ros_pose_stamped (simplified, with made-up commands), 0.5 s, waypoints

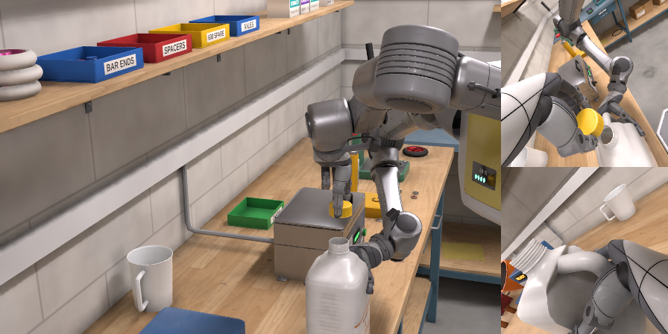R 321 -251 158, 66 69 -29, 68 -72 -14, 104, tips 8 -15 130, 25 119 132, 7 115 134, -11 118 129. L 324 -244 348, 0 1 -100, 57 82 1, 39, tips 14 -22 134, 26 -77 135, 6 -77 135, -11 -46 60. Camera 1002 866 853, -38 -87 -31, -91 41 -3
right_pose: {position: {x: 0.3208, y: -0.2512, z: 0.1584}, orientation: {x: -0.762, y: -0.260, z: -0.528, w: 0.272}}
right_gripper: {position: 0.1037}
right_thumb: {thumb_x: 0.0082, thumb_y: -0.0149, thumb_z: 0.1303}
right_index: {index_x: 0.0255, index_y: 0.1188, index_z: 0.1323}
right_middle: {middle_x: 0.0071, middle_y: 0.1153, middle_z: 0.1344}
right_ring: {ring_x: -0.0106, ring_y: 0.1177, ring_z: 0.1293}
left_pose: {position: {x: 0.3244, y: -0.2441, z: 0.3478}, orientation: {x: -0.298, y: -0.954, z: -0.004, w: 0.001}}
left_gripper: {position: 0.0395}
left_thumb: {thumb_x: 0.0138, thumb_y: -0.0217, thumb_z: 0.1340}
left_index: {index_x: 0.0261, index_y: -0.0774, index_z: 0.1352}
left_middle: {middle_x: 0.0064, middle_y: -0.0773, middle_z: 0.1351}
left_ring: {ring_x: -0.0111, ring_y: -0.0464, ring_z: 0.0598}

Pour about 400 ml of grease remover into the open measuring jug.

right_pose: {position: {x: 0.3212, y: -0.2518, z: 0.1625}, orientation: {x: -0.762, y: -0.259, z: -0.528, w: 0.273}}
right_gripper: {position: 0.1003}
right_thumb: {thumb_x: 0.0022, thumb_y: 0.0091, thumb_z: 0.1323}
right_index: {index_x: 0.0236, index_y: 0.0866, index_z: 0.1393}
right_middle: {middle_x: 0.0069, middle_y: 0.1027, middle_z: 0.1352}
right_ring: {ring_x: -0.0114, ring_y: 0.1031, ring_z: 0.1331}
left_pose: {position: {x: 0.3266, y: -0.2419, z: 0.3564}, orientation: {x: -0.299, y: -0.954, z: -0.004, w: 0.002}}
left_gripper: {position: 0.0245}
left_thumb: {thumb_x: 0.0149, thumb_y: -0.0474, thumb_z: 0.1270}
left_index: {index_x: 0.0244, index_y: -0.0641, index_z: 0.1321}
left_middle: {middle_x: 0.0062, middle_y: -0.0660, middle_z: 0.1318}
left_ring: {ring_x: -0.0111, ring_y: -0.0465, ring_z: 0.0598}
